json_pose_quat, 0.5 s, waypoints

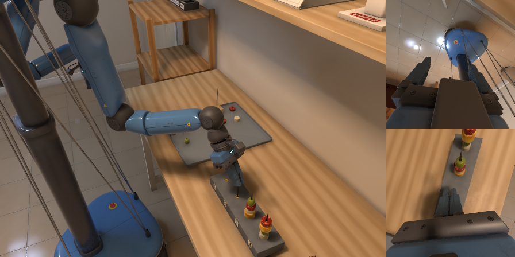R 316 -630 116, 8 -49 -87, -99 -16 -1, 7. L 180 222 132, 0 0 -100, 0 -100 0, 94. Base. Camera -166 -1077 816, 46 65 -60, 80 -60 -4
{"right": {"position": [0.316, -0.630, 0.116], "rotation": [0.164, 0.736, -0.627, 0.197], "gripper": 0.007}, "left": {"position": [0.180, 0.222, 0.132], "rotation": [0.000, 1.000, 0.000, 0.000], "gripper": 0.094}, "base": [0.000, 0.000, 0.000]}

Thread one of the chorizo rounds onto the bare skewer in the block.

{"right": {"position": [0.316, -0.630, 0.104], "rotation": [0.164, 0.736, -0.626, 0.198], "gripper": 0.037}}
